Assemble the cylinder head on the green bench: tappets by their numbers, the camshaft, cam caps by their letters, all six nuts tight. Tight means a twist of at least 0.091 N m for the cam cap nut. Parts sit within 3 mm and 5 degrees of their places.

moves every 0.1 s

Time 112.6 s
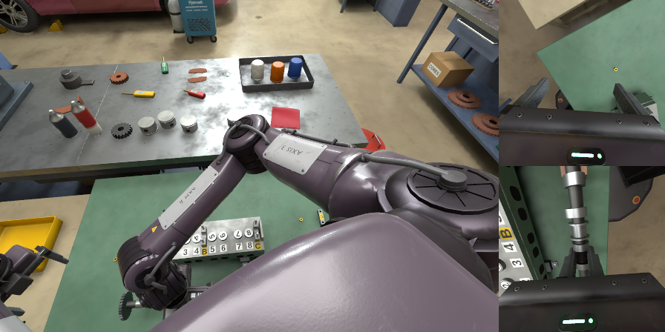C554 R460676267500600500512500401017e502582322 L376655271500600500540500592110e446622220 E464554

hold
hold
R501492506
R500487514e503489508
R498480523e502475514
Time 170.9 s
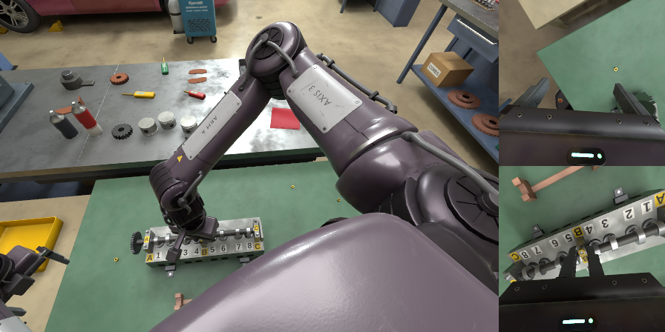C554 R466665303500600500402500518018e513549337 L376656271500600500540500592110e446622220 E464554

R500499499500446500500
R500499499500461500500
R501499499500482500500
hold
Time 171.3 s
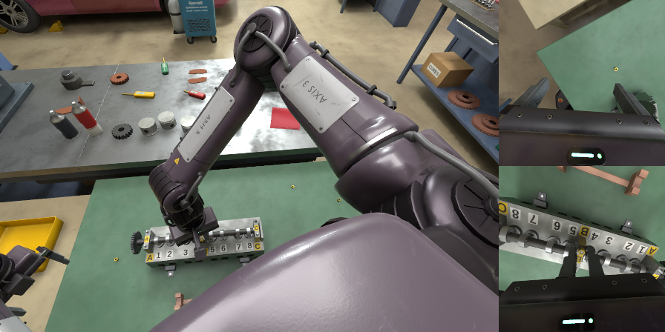C554 R466665304500600500413500452018e509544335 L376656271500600500540500592110e446622220 E464554

R501500499500500500483
hold
R501499500
hold
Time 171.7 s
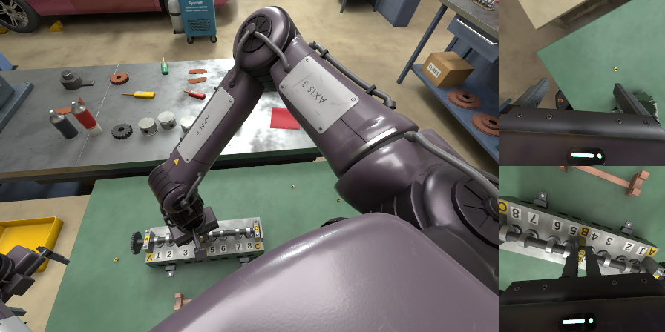C554 R466665303500600500413500451010e509544335 L376655271500600500540500592110e446622220 E464554

hold
hold
R501499499500524500500
R501499499500547500500
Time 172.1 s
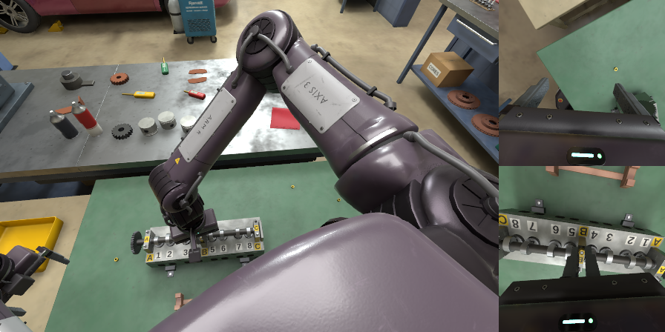C554 R466665303500600500403501475010e510545335 L376656271500600500540500592110e446622220 E464554

R501499499500553501500
R501499499500554501500
R501499499500554500500
R501499499500554500500
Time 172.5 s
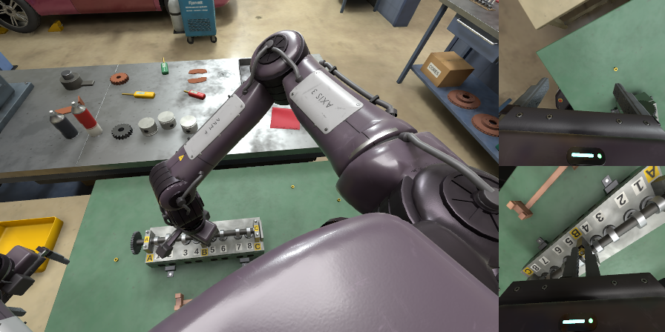C554 R466665303500600500416500555010e515553338 L376655271500600500540500592110e446622220 E464554

R501499499500555501500
R501499500500554501500
R501499500500554500500e507513501
R501499500500554500500
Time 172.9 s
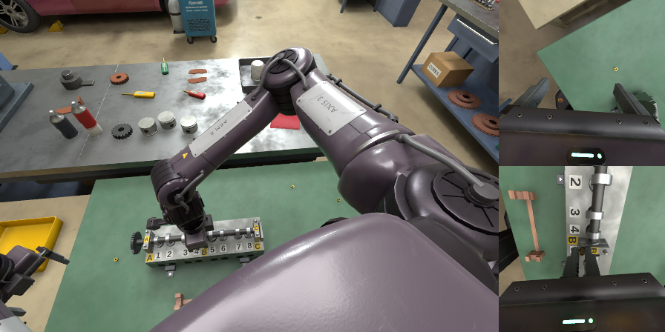C554 R466665303500600500485500599010e519559339 L376655271500600500540500592110e446622220 E464554

R501499500500554500500
R501499500500554500500
R501499500501554500500
R501499500501555500500
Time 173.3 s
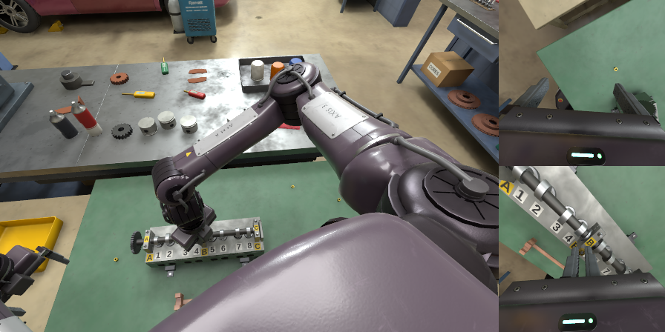C554 R466665303500600500555500584010e523566339 L376655271500600500540500592110e446622220 E464554

R501499500500555500500e504509499
R501499500500554500500
R501499500500554500500e500503499
R501499500500554500500e499501499
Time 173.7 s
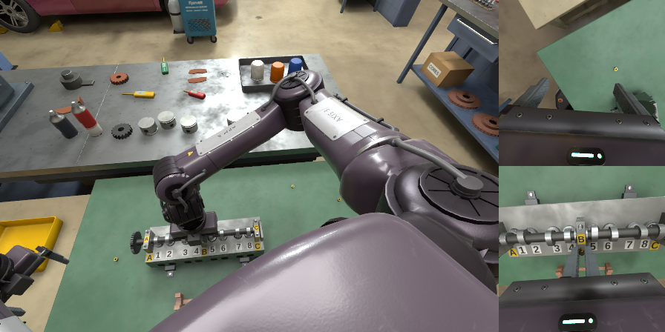C554 R466665303500600500600500505010e525569339 L376655271500600500540500592110e446622220 E464554

R501499500500554500500e497497500
R501499500500554500500
R501499500500554499500e498499500
R501499500500555499500e497498500
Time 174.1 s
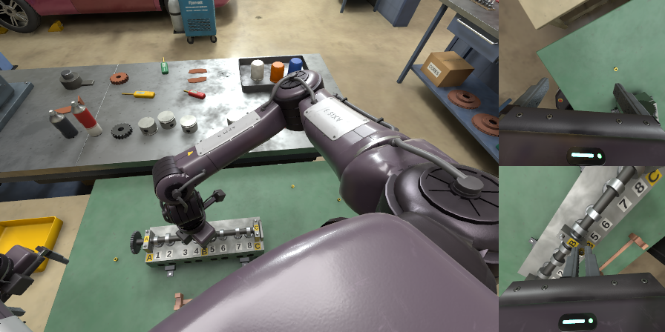C554 R466665303500600500570500429010e525569339 L376655271500600500540500592110e446622220 E464554

R501499500500554500500e499501499
R501500500500554500500e499499500
R501500500500554500500
R501500500500554500500e499499500
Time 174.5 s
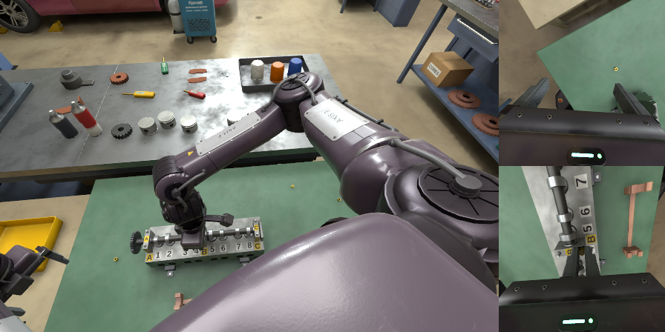C554 R466665303500600500505500400010e525570339 L376655271500600500540500592110e446622220 E464554

R501500500500554500500
R501500500500554500500e503506499
R501500500500553500500
R501500499500550500510e508521495
